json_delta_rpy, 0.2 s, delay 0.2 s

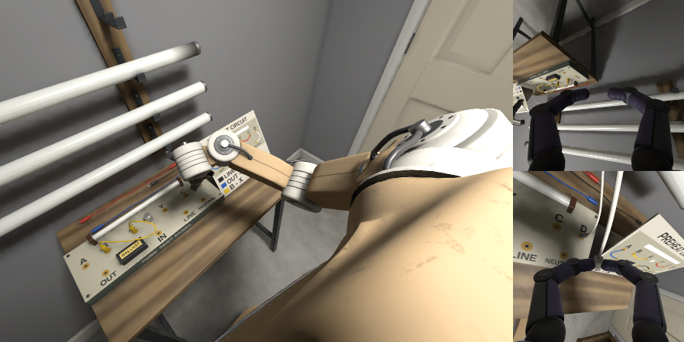R 506 -282 903, 49 -34 -81, 22 -85 49, 6, tips 0 -12 130, 0 11 130. L 343 352 988, 58 -27 -77, 42 91 0, 24, tips 0 21 130, 0 -20 131. Base. Head -47 48. Camera 70 -56 1431, 45 -49 -75, -73 -68 0

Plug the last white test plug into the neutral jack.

{"right": {"position": {"x": -0.3, "y": 7.2, "z": -15.0}, "rotation": {"roll": 6.6, "pitch": -6.2, "yaw": -5.2}, "grip": 0.00}, "left": {"grip": 0.20}}
